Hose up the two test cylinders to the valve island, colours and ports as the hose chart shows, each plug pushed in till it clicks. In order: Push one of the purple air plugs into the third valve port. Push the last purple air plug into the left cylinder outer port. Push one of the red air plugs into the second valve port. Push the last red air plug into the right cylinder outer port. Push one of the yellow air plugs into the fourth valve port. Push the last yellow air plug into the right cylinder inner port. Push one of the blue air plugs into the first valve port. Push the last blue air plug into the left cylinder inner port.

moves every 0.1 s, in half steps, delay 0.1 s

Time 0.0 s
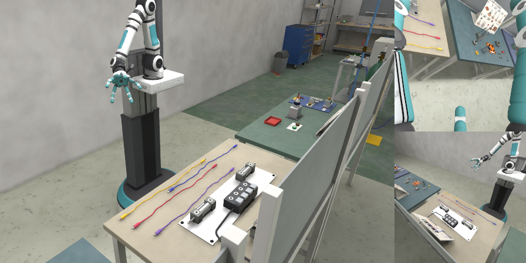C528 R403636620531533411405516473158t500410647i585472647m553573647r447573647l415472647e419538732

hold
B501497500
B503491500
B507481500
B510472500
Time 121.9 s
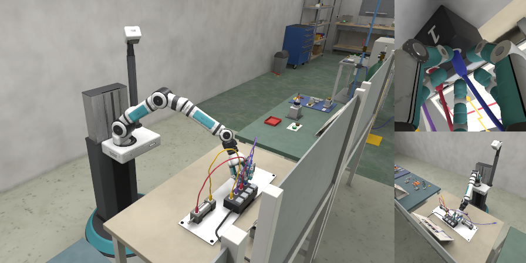C528 R569731560542577453552437442038t500473647i525492646m516523646r484522647l475492646e454645623

R466458534t500502499i500500501l501500500
R454458547m501501500
R452466553m500499500
R466480536
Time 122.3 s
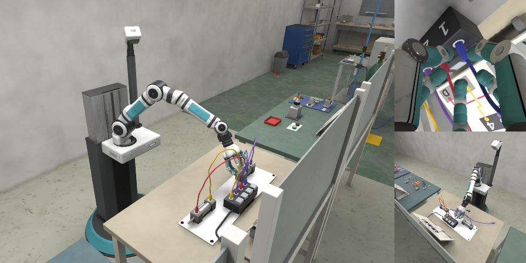C528 R562724568543577453551436443040t500474647i526491647m517525646r484522646l475492646e447637627

Rm499498500
R498500500502500502500m498497500
hold
Rm499498500
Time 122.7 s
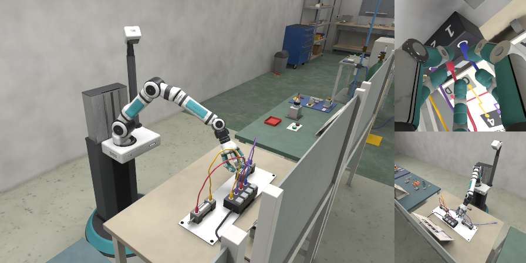C528 R559722571542578453552437442038t500474646i525492647m516523647r484522646l475492646e443633629

hold
R496498500m500499500
R496498504
R497498524504500498500
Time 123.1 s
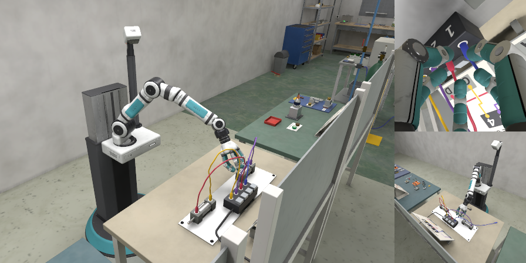C528 R559722571542578453552437442037t500474646i525492647m515522646r484522646l476492646e443633629

R498498548508500499500
R500498570512502497500
R502498587517504496500
R502498605523506497500
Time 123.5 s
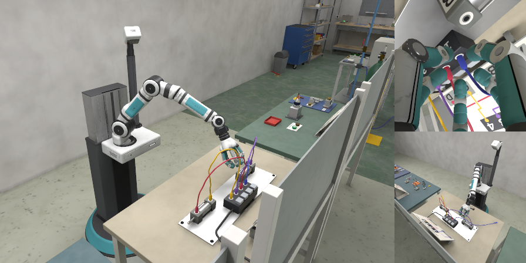C528 R559722583543580458550440438037t500474646i525492647m515521646r484522646l476492646e442632632

R501498617527510495500
R502498625533514494500
R501498627537518496500
R502500625538520498500
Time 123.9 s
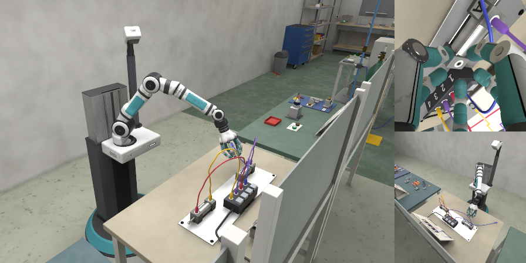C528 R560723609543586472542453422037t500474646i525492647m515521646r484522646l476492646e440629639

R502500625538520498500
R504498625538520500500
R504498625538518502500
R504500625538516504500
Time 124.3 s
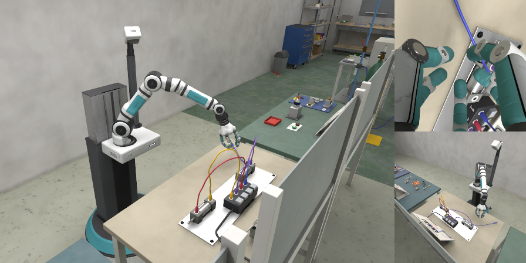C528 R561723636540591489529476407037t500474646i525492647m515521646r484522646l476492646e440629644

R502502625536514506500
R502510623531510508500
R502520619525506509500
R502528603517502508500
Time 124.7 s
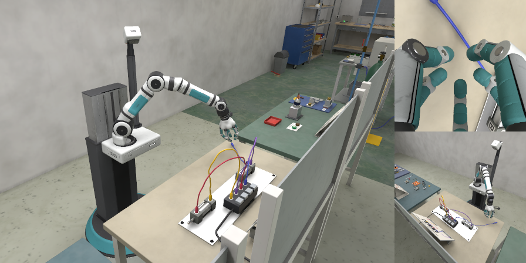C528 R561725663535593508521500402037t500474646i525492647m515521646r484522646l476492646e443631650

R502532583511498505500
R501532561506498503500
R499526540
R498512520
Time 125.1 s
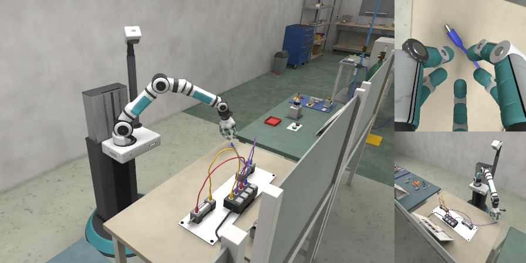C528 R562732680531594514521507402037t500474646i525492647m515521646r484522646l476492646e448635655

R497502506
hold
hold
R506514503499500512500
R515528506495502526500
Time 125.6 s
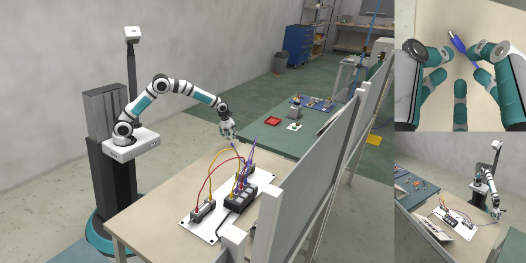C528 R562733682531594514521507402037t500474646i525492647m515521646r484522646l476492646e449636656

R521536508494502532500
R519534508495502530500
R517532508495502528500
R515532508493500525500
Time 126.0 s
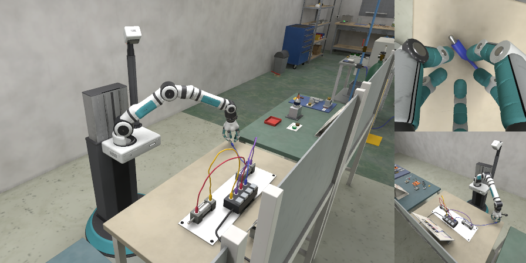C528 R566740683512599510518508402037t500474646i525492647m515521646r484522646l476492646e461650659

R510532503496500518500
R502530500
R496520500
R496512500
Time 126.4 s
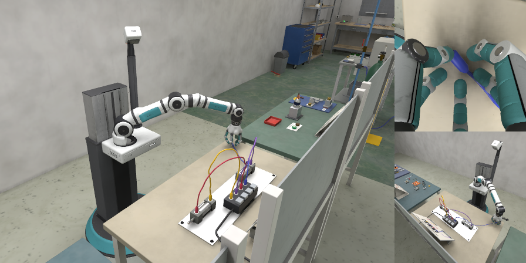C528 R568748684498600507517507402037t500474646i525492647m515521646r484522646l476492646e470665661

R496506500
R498508498
R498506498
hold
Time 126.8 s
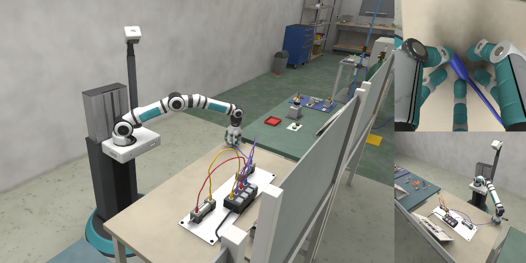C528 R568749685499600508517508402037t500474646i525492647m515521646r484522646l476492646e470666661

hold
hold
Rt500501501
hold
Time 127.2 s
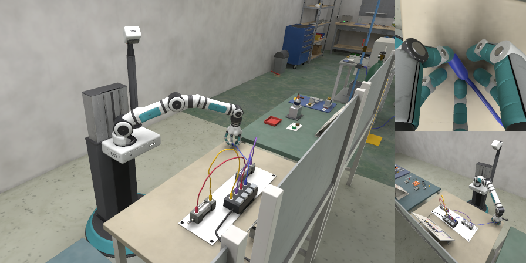C528 R568749685499600508517508402037t500474646i525492647m515521646r484522646l476492646e470666661

hold
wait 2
Ri498501499m499499500r501499500
Ri494502499m497496500r503496500l504502500
R496506498500500500500
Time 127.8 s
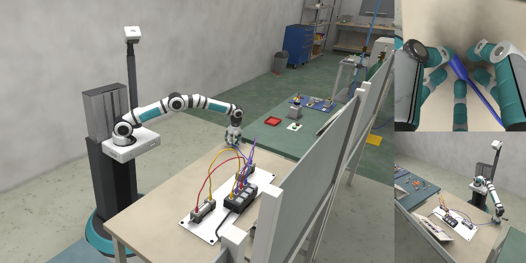C528 R568749685499600508517508402036t500474647i525492647m515521646r485521646l476492646e470666661

Rt500501500m497496500r503496500l504502500
Ri496502500m497496500r503496500l504501500
R496504496500500500500i496501500m497496500r503496500l504501500
Ri496501500m497496500r503496500l505501500
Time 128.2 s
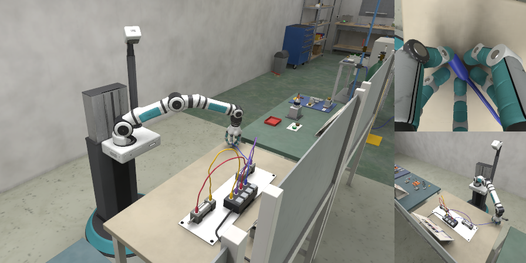C528 R568749685499600509517509402029t500474647i519494646m512517647r488517647l480494646e470666661

R498504496502500500500i496501500m497496500r500499500l505501500
R498502498506500501500i496502500m500500499r500500499l505502500
R496498496508500501500i496502500m500500499l505502500
R496490496508500501500i495502500l500500499
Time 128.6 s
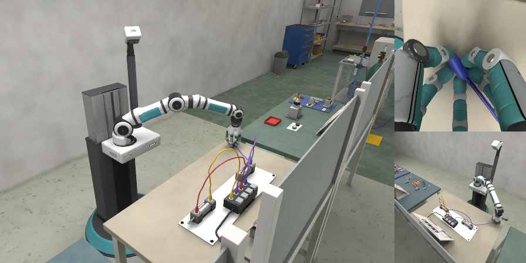C528 R568749684498599512517512402026t500474647i515495647m510514648r488516647l485495647e470666660

R498484498i495501500
R498478500502500500500t500506498i494501497m495494497r504494497l508502496
R496476502t500513494i485504489m489486490r510486491l518506490
R496472500t500514493i482505487m488484488r512484489l521507488
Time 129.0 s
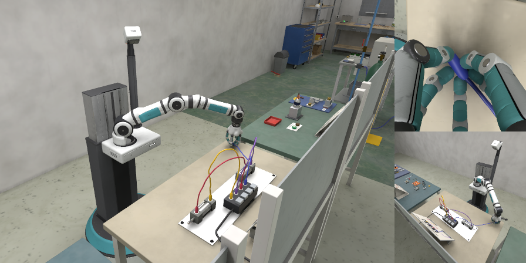C528 R568747684497599515517516403026t500475647i512496647m511514647r488516646l485495646e470665659

R496470500i483506488
R498466500t500510495m488486490r512486490l520507488
R498466500i482506487m488486489l520507487
R498478500t500511494r512486489l521508486
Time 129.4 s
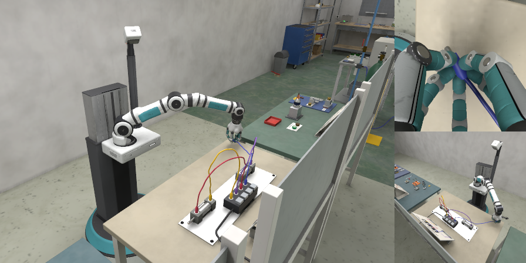C528 R568741684497599515517516403018t500480645i511496646m510511645r489512645l487495646e470664659

R496490500i481507487m487485488r513485488
Rt500512494l522508486
Rt500512493i480507486m486484487l522508485
R496496498t500513493r514484487l523508484
R496484481i479507485m485483487r514483487l524508484
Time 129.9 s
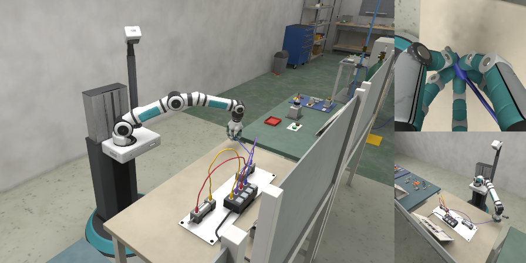C528 R568738684497599515517516403018t500480645i511496646m510511645r490512645l488495646e469663659

R496468463496502498500m485483486r514483486
R496456445489504493500t500514492i478508484l525509483
R496450433477506487500m484482485r515482486
R494452417466506484500t500515491i477508483r515482485l526509482
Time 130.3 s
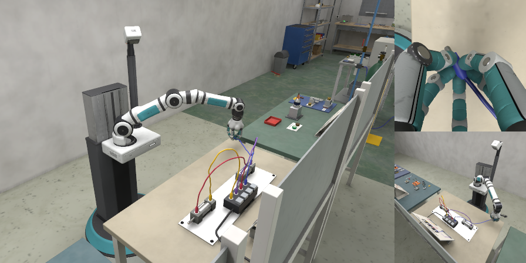C528 R568732675501599510515510402018t500480645i511496646m510510645r490512645l488495646e467659656

R495458405456504483500t500516491i476509482m483481484r516481484l527510481
R496470399449502484500
R495482401448500484500
R495490401447496486500
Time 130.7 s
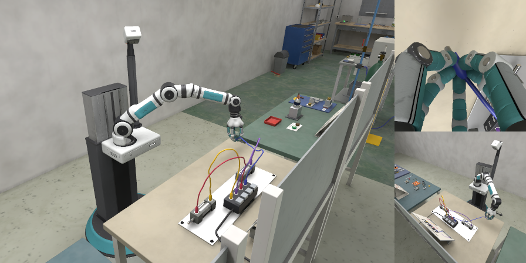C528 R568725654513597478512477403017t500480645i511496646m510510645r490512645l488495647e460648655

R495496401447494488500
R496500397447490490500
R496502393449488490500
R495502387451486492500
